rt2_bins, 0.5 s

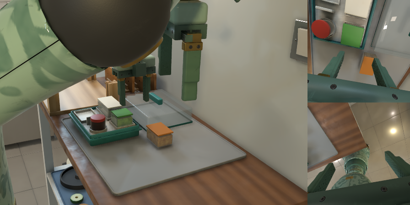R 440 -140 322, 0 0 -100, 0 -100 0, 110. L 464 288 122, 1 -2 -100, 97 23 0, 62. Base. Camera 265 -656 503, 24 89 -38, 97 -26 1

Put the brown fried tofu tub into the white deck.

0 128 128 128 128 128 128 0 172 92 95 128 130 128 105 128 128 128
